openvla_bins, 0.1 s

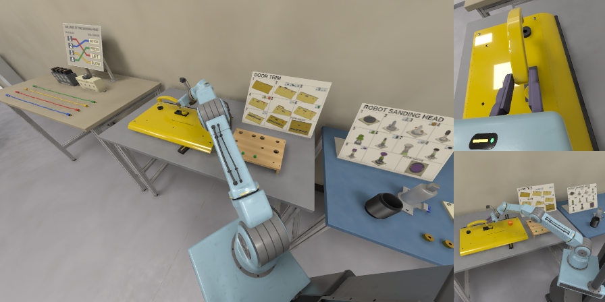R -273 -297 900, -80 11 59, 37 -68 64, 25. Head -30 47. Camera 595, 0 -68 -73

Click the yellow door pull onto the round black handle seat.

124 129 134 128 128 128 50 128 128
